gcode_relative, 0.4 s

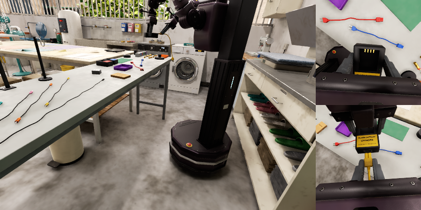R 388 230 1048, 11 67 -74, 99 -16 0, 19. L 407 340 1029, 3 13 -99, 99 -17 0, 65. Camera -799 895 1051, 79 -44 -43, -46 -88 6

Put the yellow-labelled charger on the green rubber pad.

T1 G91 G1 X1.5 Y9.2 Z-14.0 A3.8 B-0.2 C1.3 S0.0
T2 G91 G1 X0.4 Y-0.1 Z-0.8 A0.0 B0.0 C0.0 S49.8
